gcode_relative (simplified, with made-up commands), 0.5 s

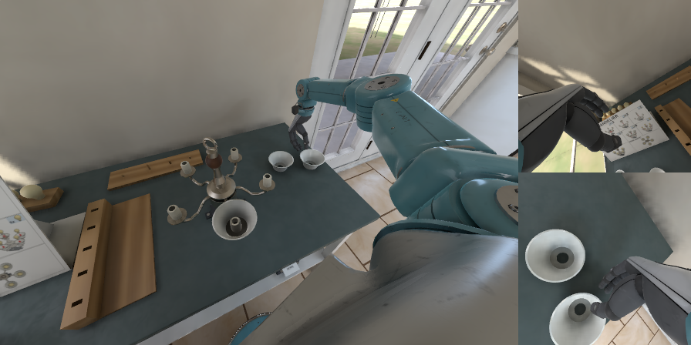R 509 -537 63, -63 4 -78, 78 -5 -63, 30, tips 15 24 124, 21 69 125, 4 69 125. L 539 329 549, 0 0 -100, -100 0 0, 50, tips 15 -14 125, 21 -79 125, 4 -80 126. Base. Head -37 47. Camera 167 -48 517, 54 -41 -73, -61 -79 0

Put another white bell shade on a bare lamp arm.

T1 G91 G1 X-11.2 Y1.2 Z-13.5 A0.0 B0.4 C0.0 S13.3
T1 M100 (thumb) 0.1 5.6 0.0
T1 M100 (index) 0.0 -7.8 0.0
T1 M100 (middle) 0.0 -7.2 0.1
T2 G91 G1 X0.0 Y0.0 Z0.0 A0.0 B0.0 C0.0 S50.4
